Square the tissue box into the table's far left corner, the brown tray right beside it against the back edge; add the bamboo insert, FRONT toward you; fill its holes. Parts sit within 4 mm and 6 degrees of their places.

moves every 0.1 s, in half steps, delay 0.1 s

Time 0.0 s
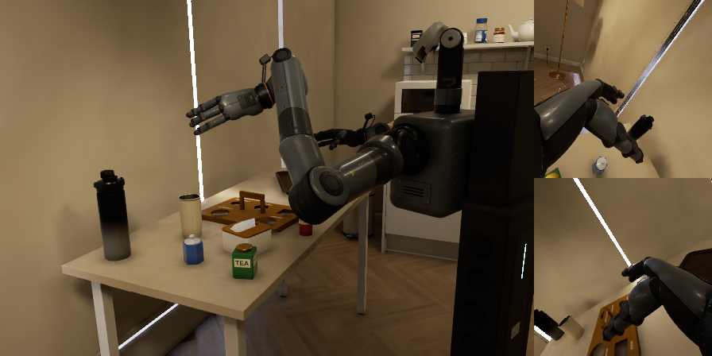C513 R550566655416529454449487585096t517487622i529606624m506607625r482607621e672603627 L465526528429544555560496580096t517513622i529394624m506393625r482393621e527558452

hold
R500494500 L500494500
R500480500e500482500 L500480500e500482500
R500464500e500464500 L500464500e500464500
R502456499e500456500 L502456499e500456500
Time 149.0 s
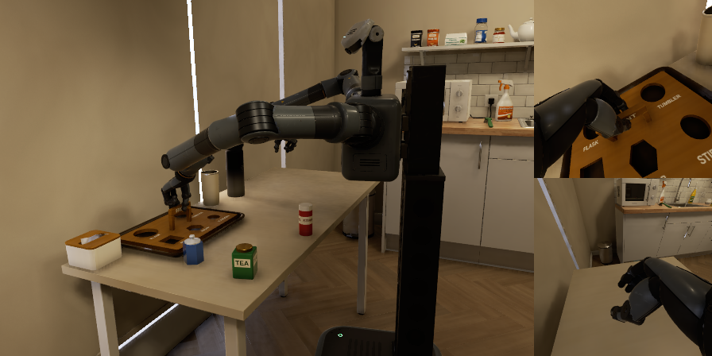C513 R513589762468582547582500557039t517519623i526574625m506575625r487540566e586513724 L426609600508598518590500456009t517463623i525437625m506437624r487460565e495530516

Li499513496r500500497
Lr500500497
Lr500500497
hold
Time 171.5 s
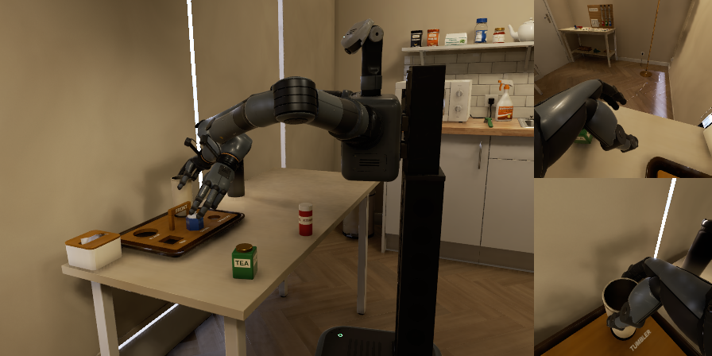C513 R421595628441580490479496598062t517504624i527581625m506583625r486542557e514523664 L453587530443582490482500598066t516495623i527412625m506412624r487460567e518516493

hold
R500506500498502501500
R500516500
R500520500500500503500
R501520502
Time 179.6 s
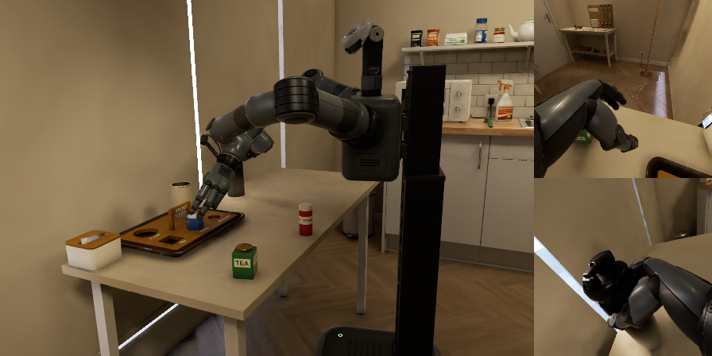C513 R461588709418550527531500595069t516504624i527589625m506591624r487540560e547512712 L453587530443582490482500598066t516495623i527412625m506412624r487460567e518516493

hold
hold
Rr500501499
R497502500
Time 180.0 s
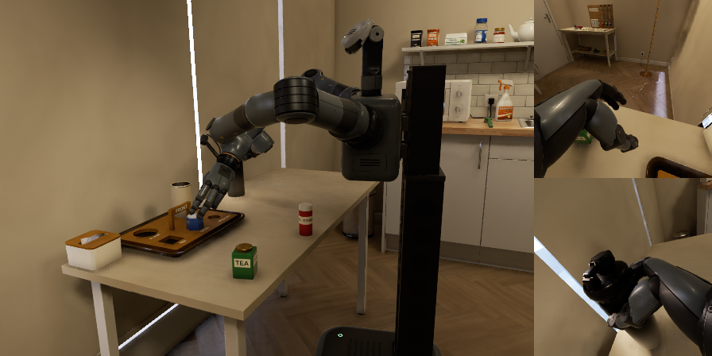C513 R461588709418550527531500595069t516504624i527590625m506591624r487541557e547512712 L453587530443582490482500598066t516495623i527412625m506412624r487460567e518516493

hold
hold
R500488500
R498470497
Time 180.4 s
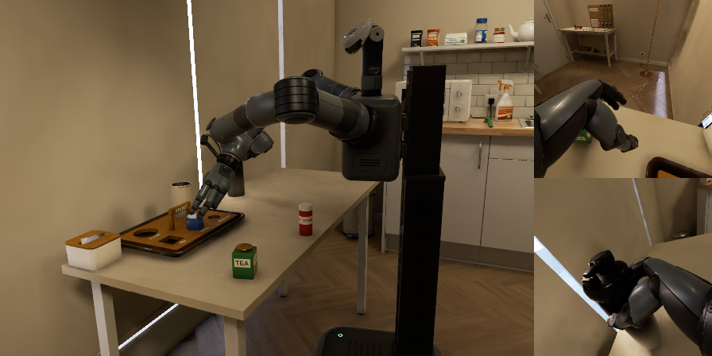C513 R460588709418550527531500595069t516504624i527590625m506591624r487542557e546512712 L453587530443582490482500598066t516495623i527412625m506412624r487460567e518516493

R490442488501498502500
R486422470501492502500t507533496r500501500
R476406445500486503500e510460487
R466404425498482501500
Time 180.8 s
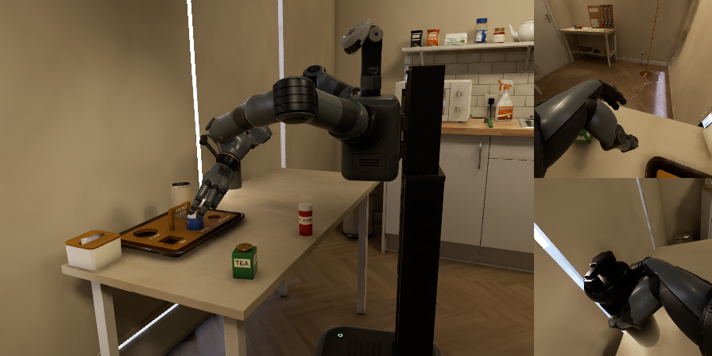C513 R458576705417550524527500596069t515505624i527589625m506591625r486543557e549508712 L452587531443582490482500598066t516495623i527412625m506412624r487460567e518516493

R457406411500480500500
R453414409500478500500
R452420405500476500500
R453426402501474502500
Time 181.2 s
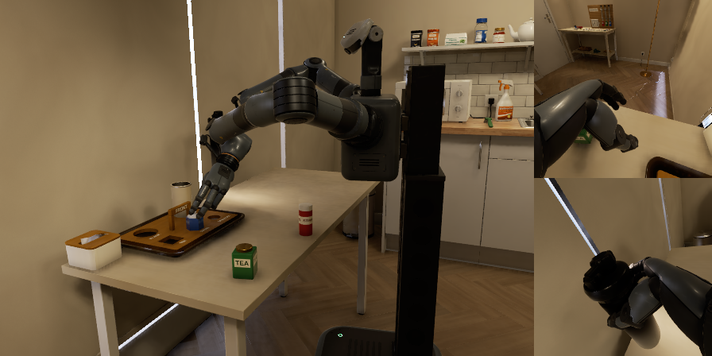C513 R448557685414550510512500599069t516504624i527590625m506591625r486543557e548500707 L452587530444582490482500598066t516495623i527412625m506412624r487460567e518516493

R449434398501474502500e469478458
R445446393498474501500e465482453
R444456388498472501500e461490452
R443468387500470500500e458498451
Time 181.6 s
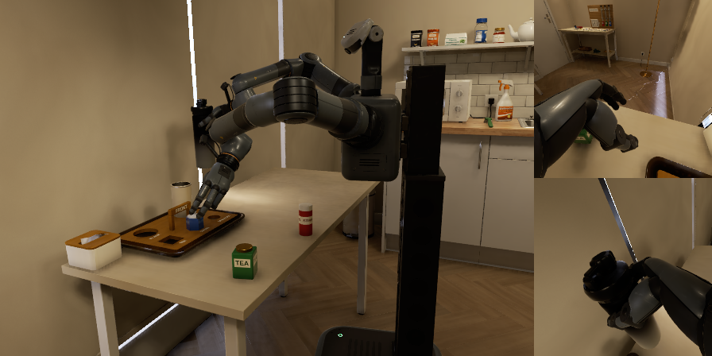C513 R436545662414550494493500600069t516504624i527590625m506591625r486543557e541496698 L452587530443582490482500598066t516495623i527412625m506412624r487460567e518516493

R443478387501470502500e455504447
R443486387500470503500e455510444
R440492387498470501500e455516441
R440494387500470500500
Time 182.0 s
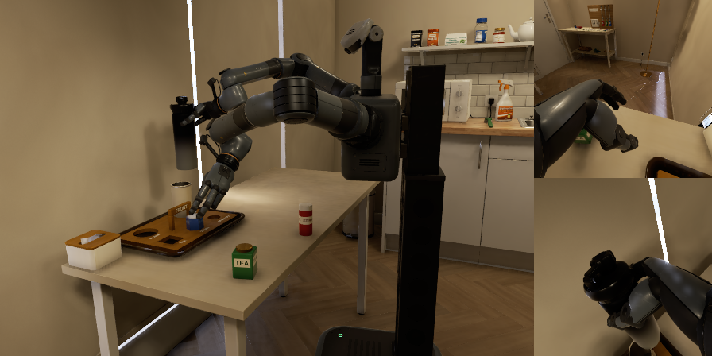C513 R424542636417550475471500596069t516504624i527590625m506591625r486543557e531497686 L452587530443582490482500598066t516495623i527412625m506412624r487460567e518516493

R440496387500470503500
R441496388500472503500
R441496388498472501500
R441502388498472501500
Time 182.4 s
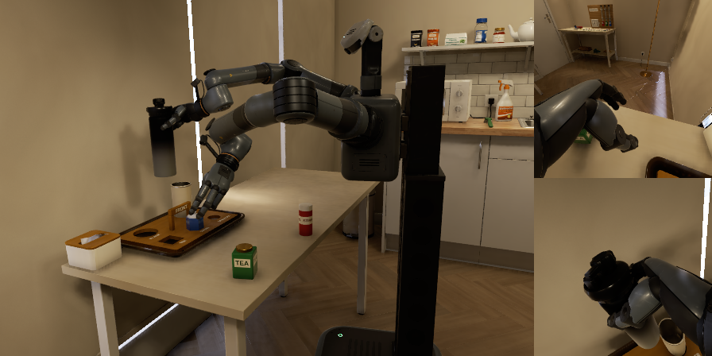C513 R411542610424550458451500587069t516504624i527590625m506591625r486543557e522503672 L452587530444582490482500598066t516495623i527412625m506412624r487460567e518516493

R444526398501472502500t506533496
R452556411501476502500
R465590441498484501500
R481610467498490501500
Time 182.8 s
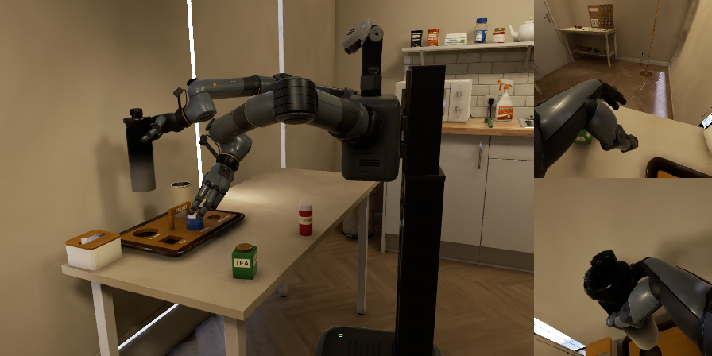C513 R400551587434551445436500577069t518504624i527590625m506590625r486543557e515515654 L452587530444582490482500598066t516495623i527412625m506412624r487460567e518516493

R491604489
R499586498
R502562503
R502540503
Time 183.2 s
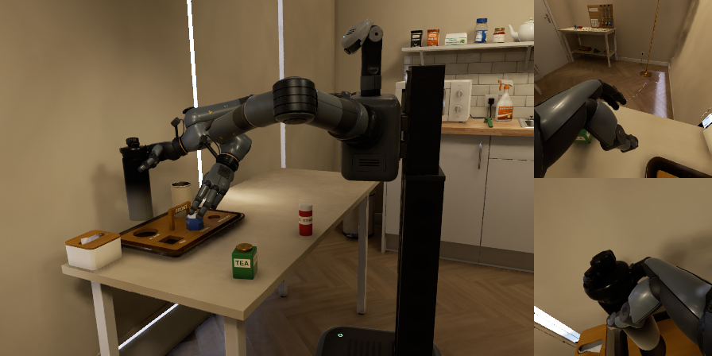C513 R398572584435550442434500575069t518504624i527590625m506590625r486543557e513528646 L452587530444582490482500598066t516495623i527412625m506412624r487460567e518516493

R502516503
hold
hold
hold
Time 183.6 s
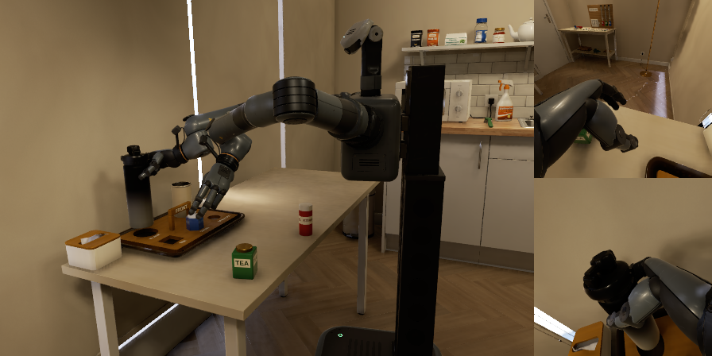C513 R398577584435550443434500575069t518504624i527590625m506590625r486543557e513531645 L452587530444582490482500598066t516495623i527412625m506412624r487460567e518516493

hold
hold
R506492501
hold
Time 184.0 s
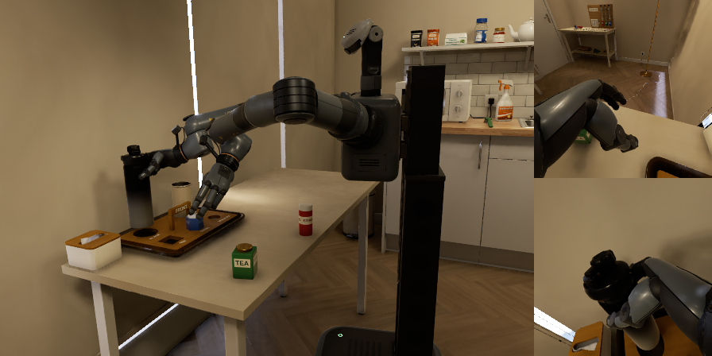C513 R398577584435550443434500575069t518504624i527590625m506590625r486543557e513531645 L452587530444582490482500598066t516495623i527412625m506412624r487460567e518516493

Rt503533496
R503494500
hold
R504496499
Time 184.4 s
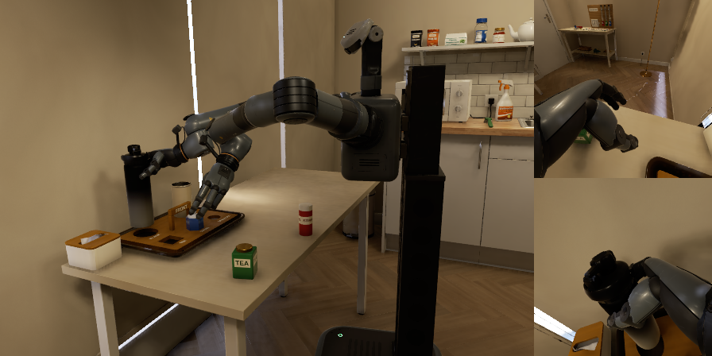C513 R398576584435550443434500575069t517504624i527589625m506591625r486543557e513530645 L452587530444582490482500598066t516495623i527412625m506412624r487460567e518516493

R509504495501498502500
R514514492
R515520490501500502500
R512518493
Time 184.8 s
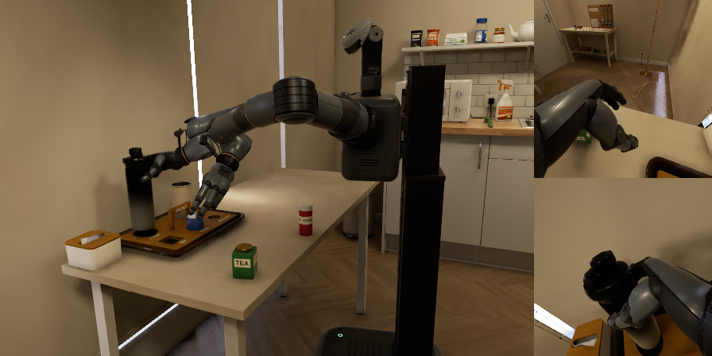C513 R400579583435550442433499574069t516504624i527589625m506591625r486543557e513531645 L452587530444582490482500598066t516495623i527412625m506412624r487460567e518516493

R510510497
R506502501
hold
hold
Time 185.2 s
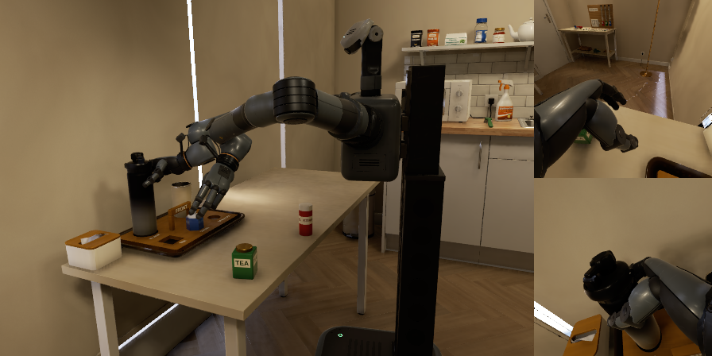C513 R401582582435550443433499575069t516504624i527589625m506591625r486543557e513532644 L452587530444582490482500598066t516495623i527412625m506412624r487460567e518516493

hold
R504500502t506533496
R507506505497500500500
R504512505
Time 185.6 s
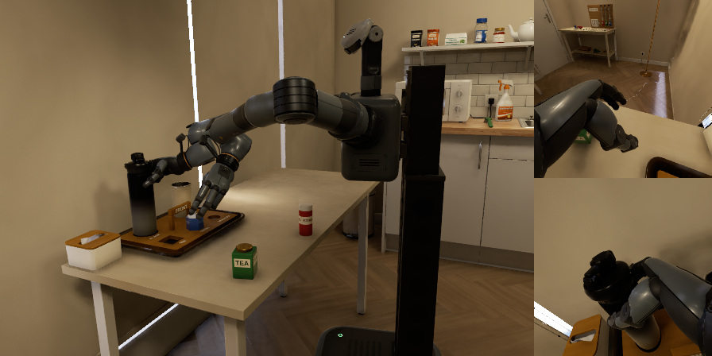C513 R401583582435550442433499575069t517504624i527589625m506590625r486543557e513532644 L452587530444582490482500598066t516495623i527412625m506412624r487460567e518516493

R502514503
R503516500
R503512500
R503506500
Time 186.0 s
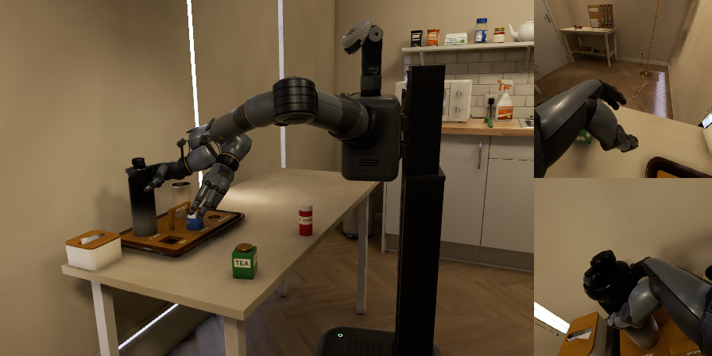C513 R401587583435550442433500575069t518504624i527590625m506590625r486543557e513534644 L452587530444582490482500598066t516495623i527412625m506412624r487460567e518516493

hold
hold
Rt500504501i500505500m500507500
Rt498493501m500513500
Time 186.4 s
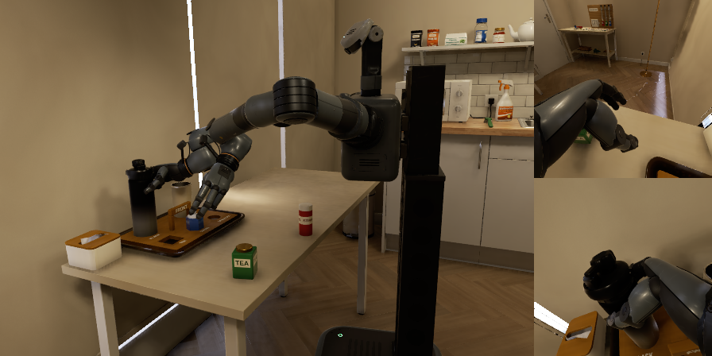C513 R401588583435549442433500575069t518504624i527590625m506591625r486543557e513535644 L452587530444582490482500598066t516495623i527412625m506412624r487460567e518516493

Rt499497501i501506500m500513499
Rt499494500i500505500m500509499
R500506500t498489497m500499500
Rt499493498i500501500m500495501
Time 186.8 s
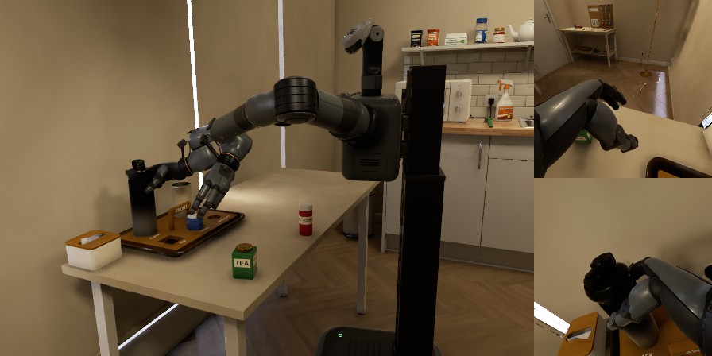C513 R401587583435549442433500575087t516498625i528598625m506604624r486543557e513535644 L453587530443582490482500598066t516495623i527412625m506412624r487460567e518516493

Rt500497499
Rt500502500
Rm500499500
hold
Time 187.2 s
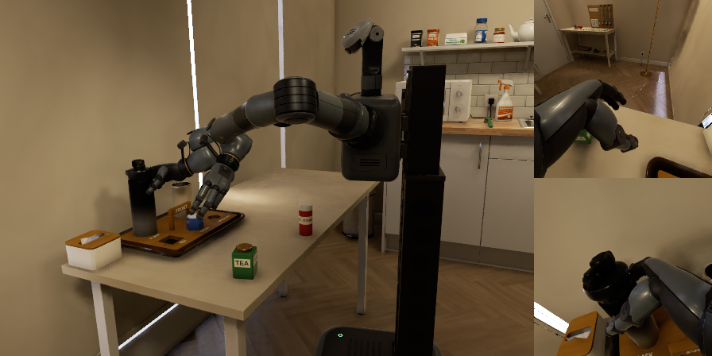C513 R401587583435549442433500575088t515494623i528598625m506599625r486543557e513535644 L453587530443582490482500598066t516495623i527412625m506412624r487460567e518516493

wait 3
R500500500
hold
hold
R500500500
hold
R501498502t502498501i500503500m500502500r500498507
R509490508
R518480516t501499500r500499507
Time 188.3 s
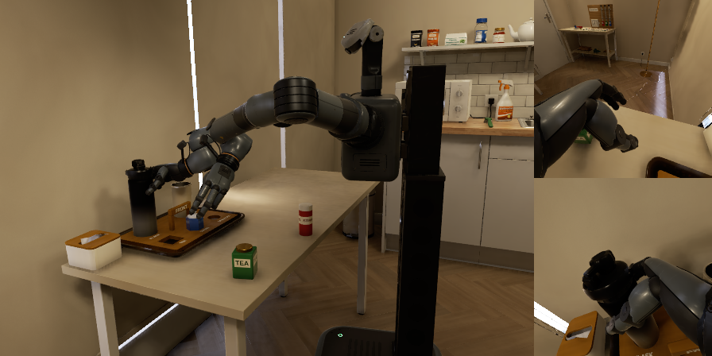C513 R401588583435549442433500575089t516494623i528599625m506599625r487542558e513535644 L453587530443582490482500598066t516495623i527412625m506412624r487460567e518516493

R532464528r500499505
R546452538
R558446551500504497500
R569444560502510493500
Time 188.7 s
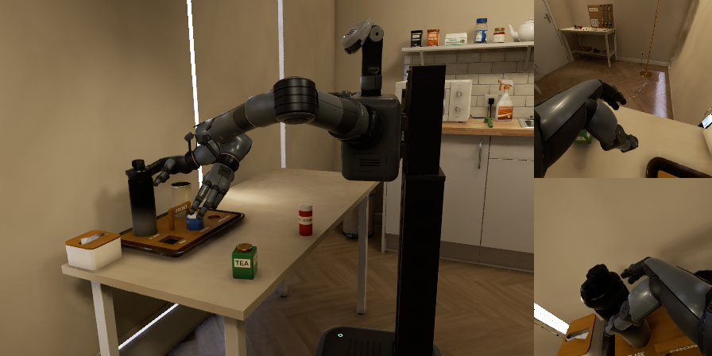C513 R407581588435549442433500575092t517493623i529601625m506601625r487540567e513525655 L453587530443582490482500598066t516495623i527412625m506412624r487460567e518516493

R581450569504518489500e529422569
R591460576506526485500e535426559
R598470581506530482500e539434556
R599478585507532479500
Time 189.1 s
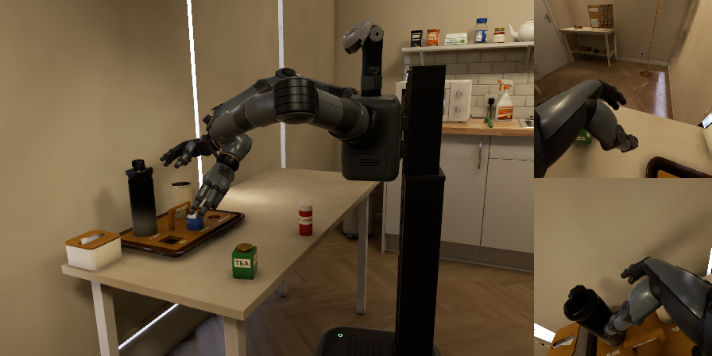C513 R424571604432555452444502583092t517493623i529601625m506601625r487540567e519509670 L453587530443582490482500598066t516495623i527412625m506412624r487460567e518516493

R599486585507532479500
R599492585507532479500
R599498585507532479500
R599500585507532479500
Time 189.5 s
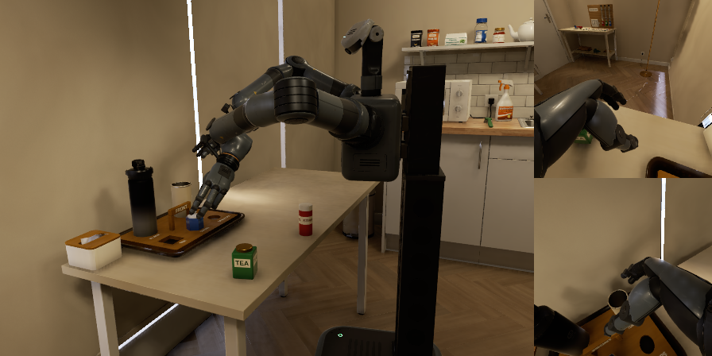C513 R445567623431566471465504594092t517493623i529601625m506601625r487540567e528499681 L453587530443582490482500598066t516495623i527412625m506412624r487460567e518516493

R596502585507532479500
R592504583507532479500
R580506572506528482500e534484529
R567506559506524485500
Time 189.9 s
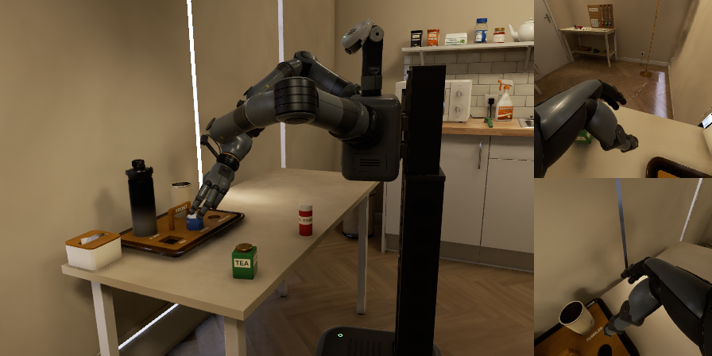C513 R466568642436576490488503599092t517493623i529601625m506601625r487540567e537494691 L453587530443582490482500598066t516495623i527412625m506412624r487460567e518516493

R547504542504518489500
R530502527504512492500
R516502513
hold
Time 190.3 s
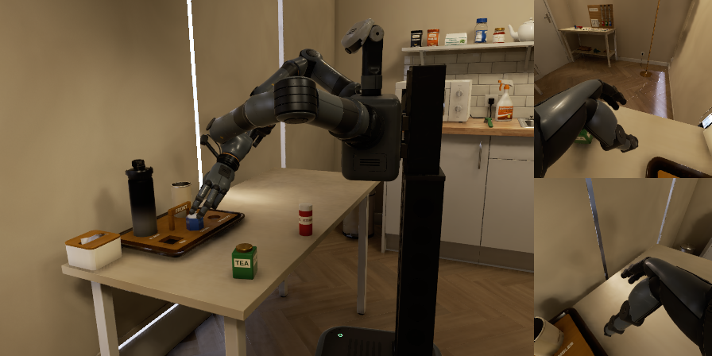C513 R477569653442581501501500600092t517493623i529601625m506601625r487540567e541493696 L453587530443582490482500598066t516495623i527412625m506412624r487460567e518516493

hold
R500500500
hold
hold
B496500503
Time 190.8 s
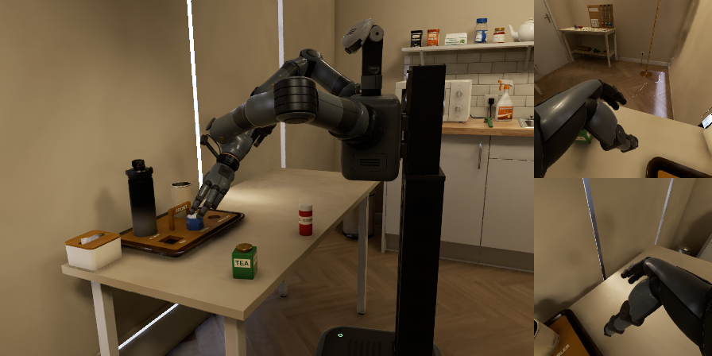C513 R477569653442582501502500600092t517493623i529601625m506601625r487540567e542493696 L453587530443582490482500598066t516495623i527412625m506412624r487460567e518516493

B485500513
B469499528
L509496495 B456498542
R512492493 L514494492 B448498548
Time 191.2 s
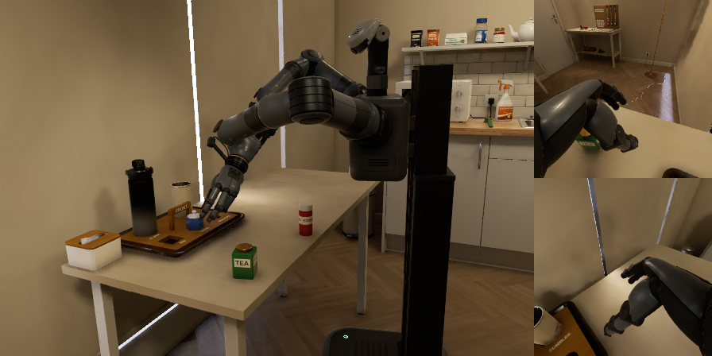C513 R482570646443582498497500600092t517493623i529601625m506601625r487540567e544493693 L464588521445582486477501597066t516495623i527412625m506412624r487460567e528516489

B446498548
B450498544
B460498535
B474499521
